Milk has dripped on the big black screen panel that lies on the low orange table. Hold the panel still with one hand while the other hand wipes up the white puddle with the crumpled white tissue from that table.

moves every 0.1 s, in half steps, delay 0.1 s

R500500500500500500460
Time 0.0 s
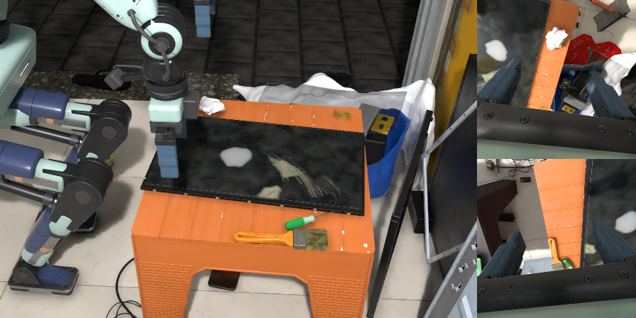C541 R470660433500600500505500600094e415550430 L480645524500600500505500600094e419548545

R499506507506500499460 L500512500500502500500
R498518519516500500460 L500530500500506500500
R495534537527500499460 L500560500500508500500
R493550553535500498460 L501586498500510500500
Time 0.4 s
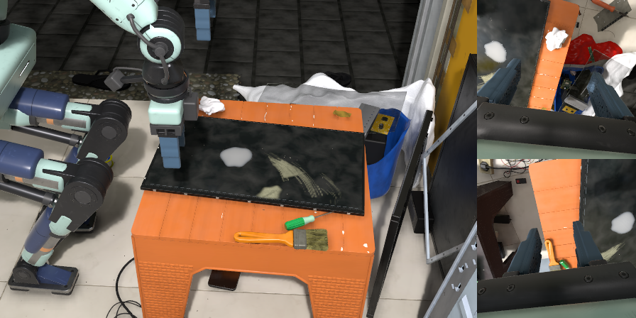C541 R470661435500600505505495600030e415550429 L480648524500600500507500600094e420549545

R491562568538500497485 L503606500500512500500
R491570575541500497500 L503618500500514500500
R488576578542500498500 L503620500500514500500
R489578574544500497500 L500618500500512500500
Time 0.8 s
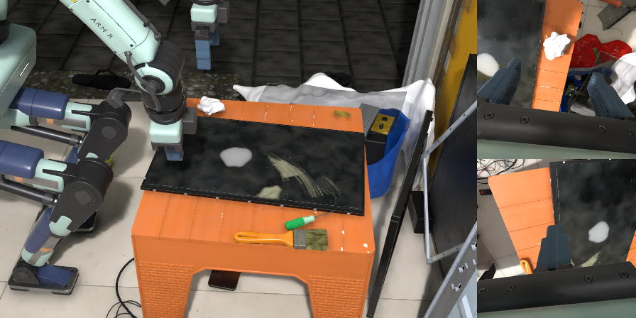C541 R468673447501596528505471596000e420557424 L480667524500600500515500599094e427556543

R492580563541500497500 L501600498501510498500
R495580550538500497500 L500578500501510498500
R496572533531500497500 L501548498
R498558519523500498500 L500524503500504500500
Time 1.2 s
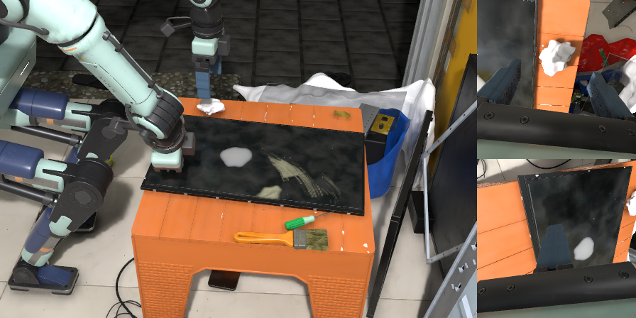C541 R467687458502586551505449586000e426572415 L480685524500600501521499598094e435567540

R499536507
R500518503
R500506500
hold
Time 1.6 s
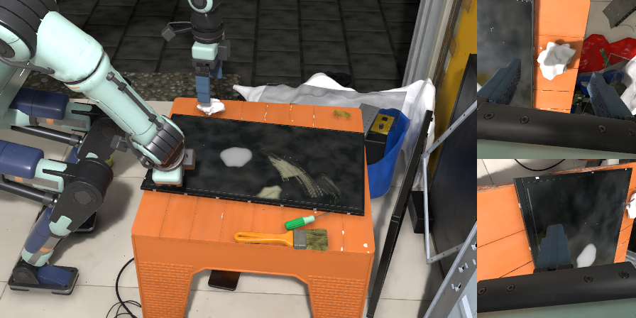C541 R466693459503582557504443582000e428582409 L480686524500600501522500597094e436569539

hold
R500502500 L501502498498500499488
R500508500 L501514498
R500514500 L500530500500500500500
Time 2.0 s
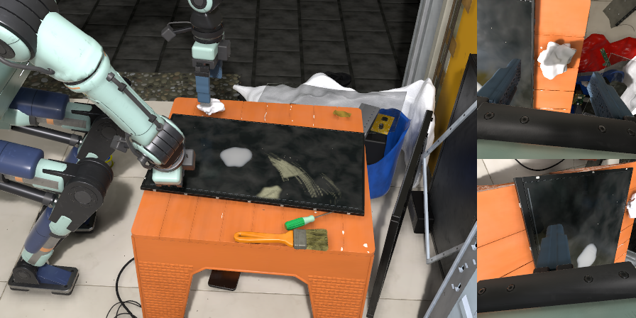C541 R466694459503582557504443582000e428582409 L481687524500600500522500597094e436569540

R500520500 L498546499
R500520500 L500554500
R500520500 L500550500
R500518500 L499538502
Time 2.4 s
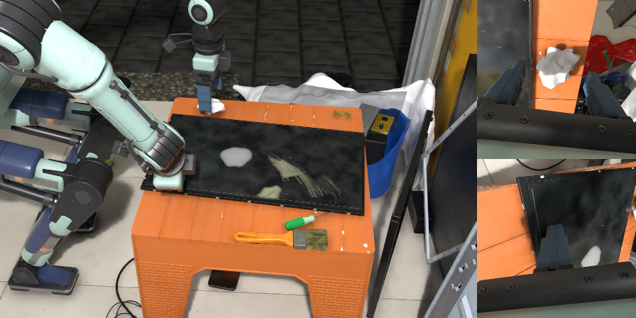C541 R466697459503582557504443582000e428585409 L480694524500600500522500597082e439574538

R498514499 L500522500
hold
hold
R500508500500500500500 L500500500500500500460
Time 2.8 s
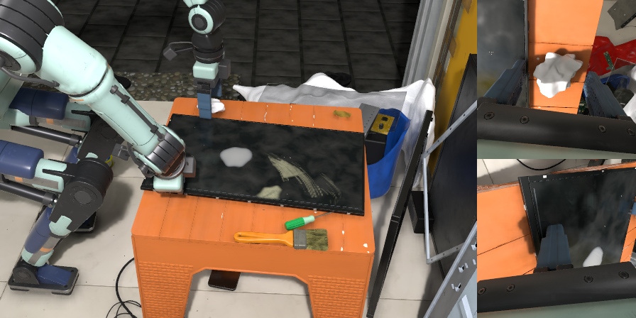C541 R466698459503582557504443582000e429587408 L480698524500600500522500597082e440578538

L500500500500500500460
L500500500500500500460
L500500500500500500490
L500500500500500500490
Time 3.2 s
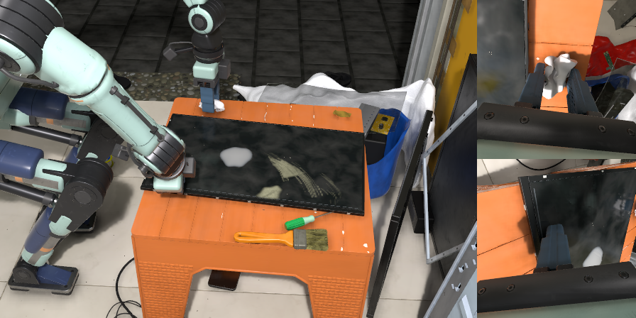C541 R466698459503582558504442582000e429587408 L480698524500600500522500597025e440578538

L500500500500500500490
L500500500500500500490
L500500500500500500490
L501500498500500500493
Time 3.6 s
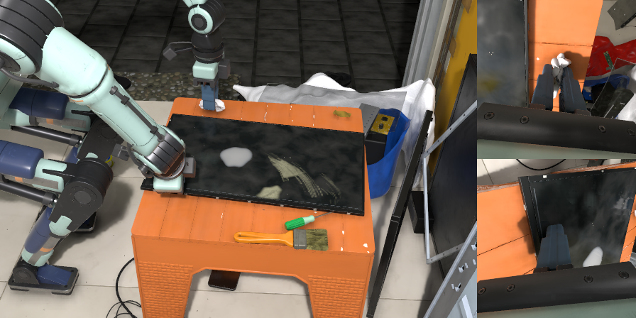C541 R466698459503582558504442582000e429587408 L480698524500600500522500597012e440578538

L501500498500500500494
hold
L500500500500500500495
hold
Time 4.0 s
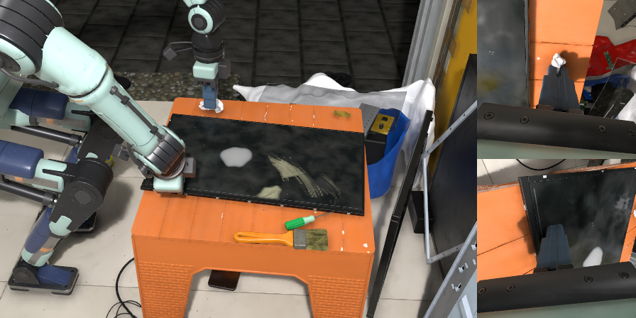C541 R466698459503582558504442582000e429587408 L480698524500600500522500597002e440578538

hold
hold
hold
L501484498
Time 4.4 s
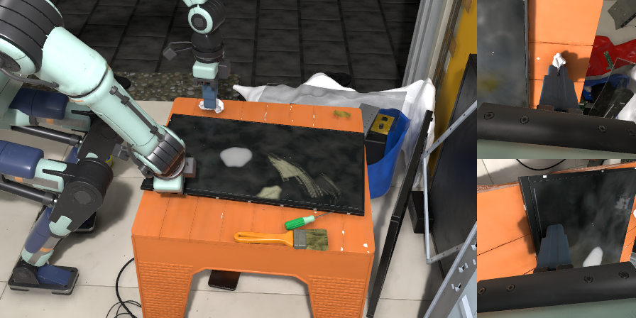C541 R466698459503582558504442582000e429587408 L480698524500600500522500597002e440578538

L505466494
L516448474
L528446450
L543462422
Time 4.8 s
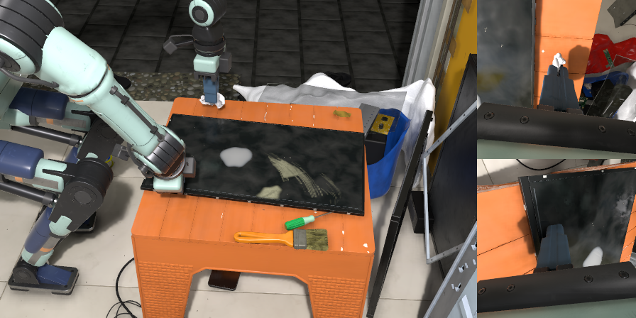C541 R466698459503582557504442582000e429587408 L482692521500600500522500597002e439575537

L552484408
L555502400
L553506406
L543504422
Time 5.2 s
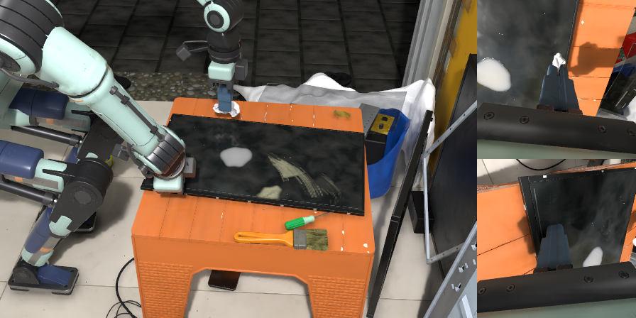C541 R466698459503582558504442582000e429587408 L491689505500600500522500597002e440578529

L532502441
L519502467
hold
hold
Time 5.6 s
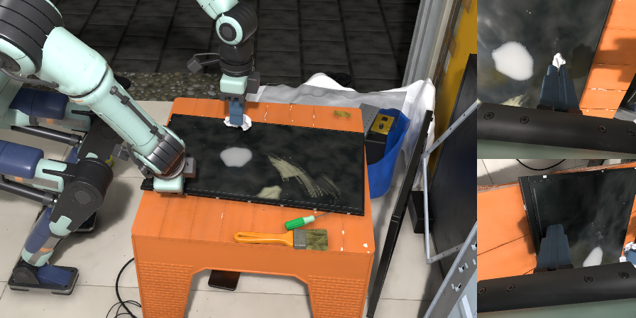C541 R466698459503582558504442582000e429587408 L496689496500600500522500597002e442586522

hold
L503516487
L506532474
L507546462
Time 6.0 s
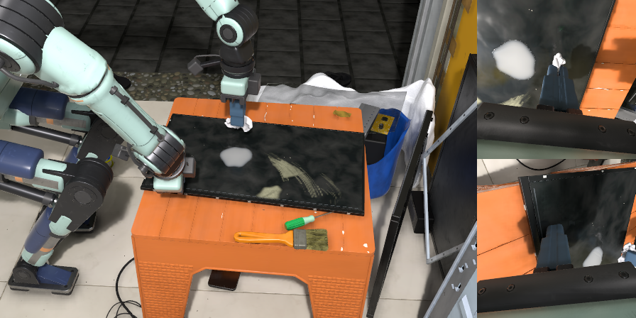C541 R466698459503582558504442582000e429587408 L497691494500600500522500597002e442586521

L510546462
L519532461
L528516456
L525504441
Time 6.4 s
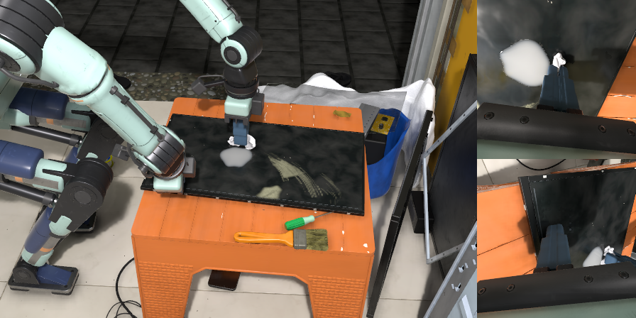C541 R466698459503582557504442582000e429587408 L499698487500600500522500597002e443596516

L509502425
L487502417
L471502422
L458502440
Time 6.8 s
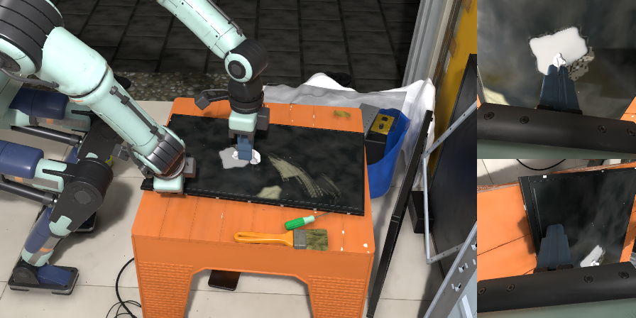C541 R466698459503582558504442582000e429587408 L500698475500600500522500597002e442605507

L452500464
L454500496
L461500525
L477500556
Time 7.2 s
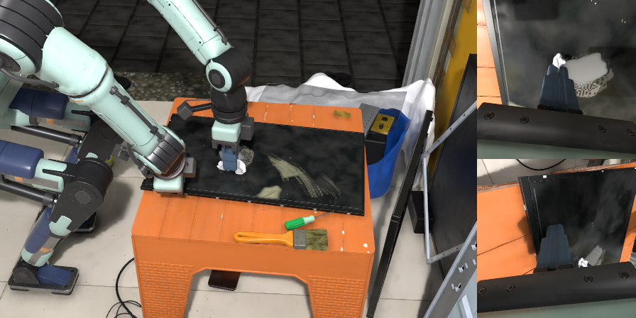C541 R466698459503582558504442582000e429587408 L492698469501600500522499597002e440599504

L495500573
L514502584
L529502578
L539502563
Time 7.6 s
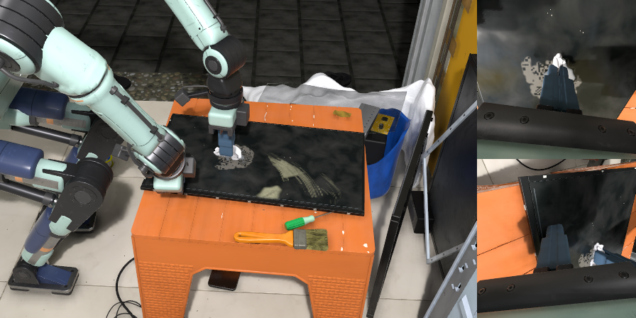C541 R466698459503582558504442582000e429587408 L492698482500600500522500597002e441592511

L544500538
L539500506
L530500476
L516502446
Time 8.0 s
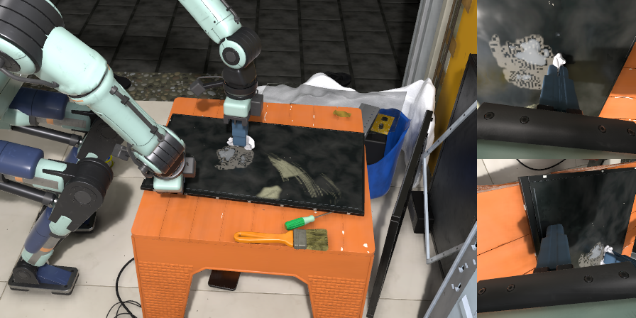C541 R466698459503582557504442582000e429587408 L499698488500600500522500597002e443596515

L502502427
L486502416
L475502420
L465502438
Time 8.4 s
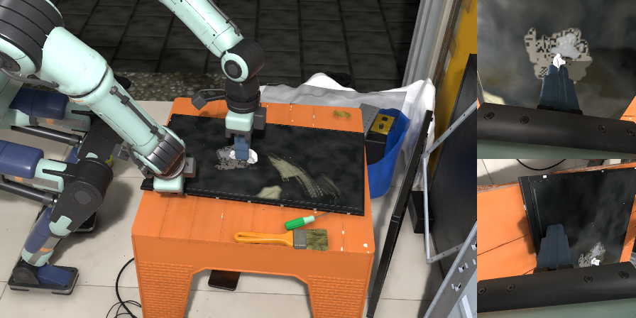C541 R466698459503582557504442582000e429587408 L499698475500600500522500597002e442603508

L463500463
L467500494
L475500521
L488502552
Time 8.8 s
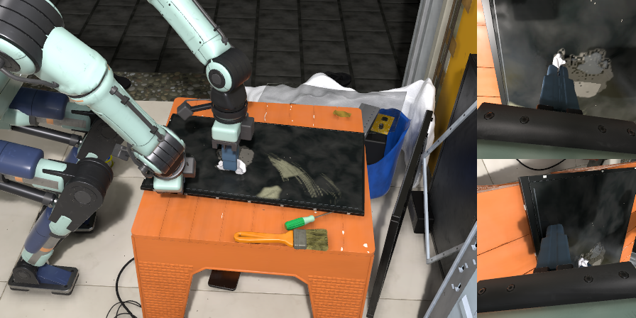C541 R466698459503582558504442582000e429587408 L492698469500600500522499597002e440599504

L503502572
L516502582
L527500578
L531500564
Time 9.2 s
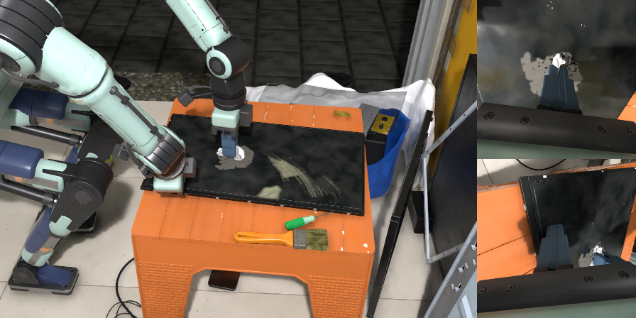C541 R466698459503582558504442582000e429587408 L493698481500600500522500597002e442594510

L533500542
L526502509
L518502478
L506502448
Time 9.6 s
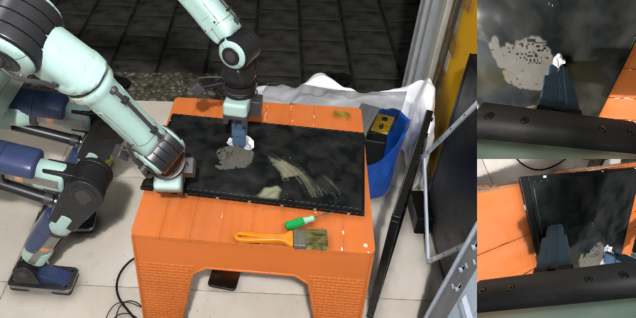C541 R466698459503582557504442582000e429587408 L498698488500600500522500597002e443596515

L494502428
L484500418
L476502421
L472502436
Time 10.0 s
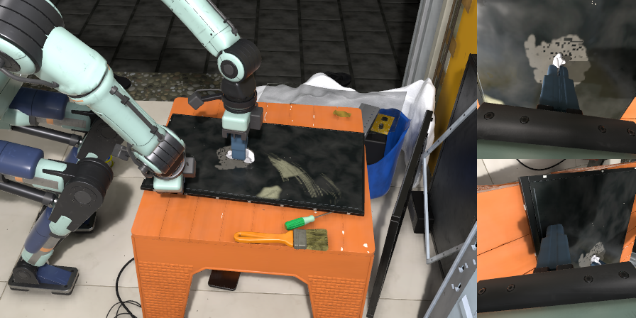C541 R466698459503582557504442582000e429587408 L497698475500600500522500597002e442600508

L473502457
L480502489
L489500520
L501500550
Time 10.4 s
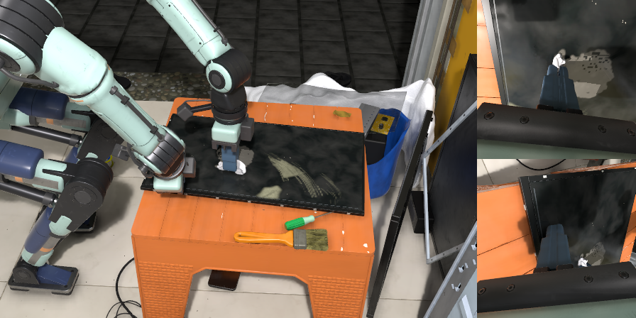C541 R466698459503582558504442582000e429587408 L493698469500600500522500597002e440600503

L510500570
L520502580
L524502581
L525500564
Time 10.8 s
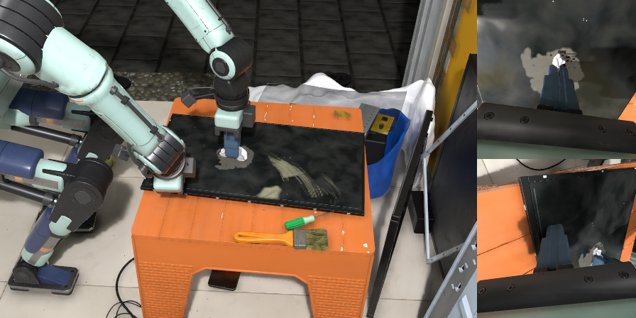C541 R466698459503582558504442582000e429587408 L495698481500600500522500597002e442596510

L521498548
L512480533
L503462528
L495450532
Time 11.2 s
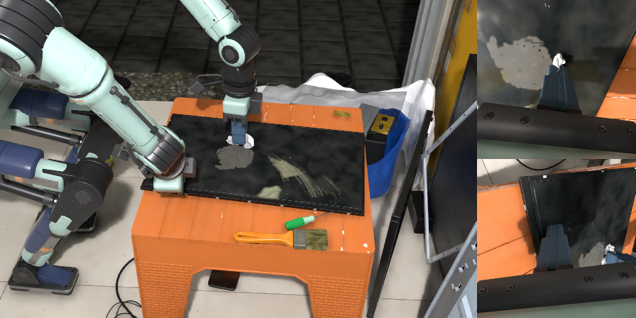C541 R466698459503582558504442582000e429587408 L498696490500600500522500597002e443595516

L494454536
L494470529
hold
hold
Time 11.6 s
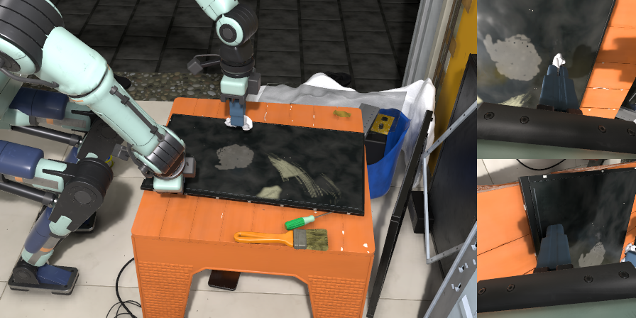C541 R466698459503582557504442582000e429587408 L497689495501600500522500597002e442586521

hold
hold
R498496499 L492500516
R498484499497500500500 L480500538
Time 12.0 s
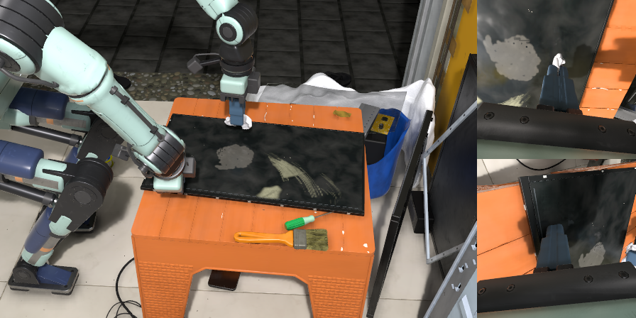C541 R466698459503582558504442582000e429587408 L496689495500600500522500597002e442586521

R498464493486500501500 L464500566
R498444490476500501540 L454500586e491454562
R495430483465500502540 L444502601
R493422477460500501540 L441506604
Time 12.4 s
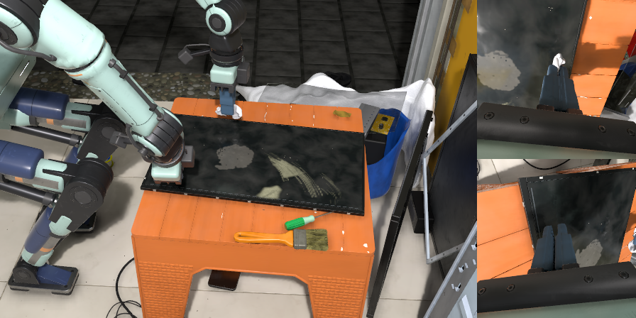C541 R466691458502587550504450587022e428579412 L490689507500600500522500597002e441579527

R491418470456500503540 L448526589
R491418464456500503540 L460546571
R491424464455500505518 L477556541
R491432467456500503500 L491550518
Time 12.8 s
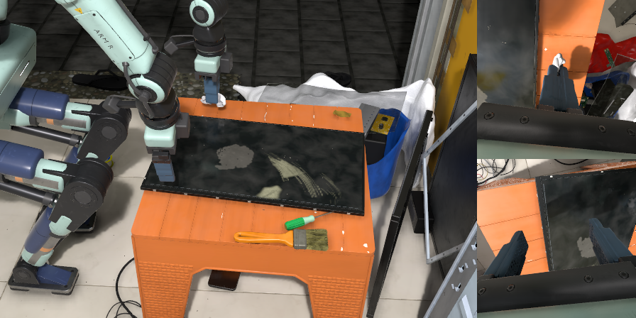C541 R464677453501597526505474597094e423560427 L481694522500600500522500597002e439575537

R493444474459500503500 L497530503
R495460478466500504500
R499476486477500502500 L500502500
hold
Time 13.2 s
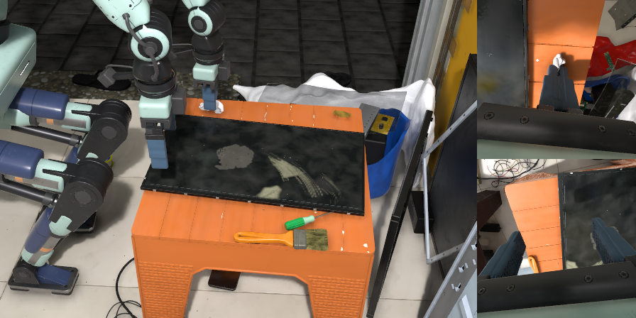C541 R463667448500600503505497600094e417550439 L480700524500600500522500597002e441579538

hold
hold
L500500500500500500535
hold
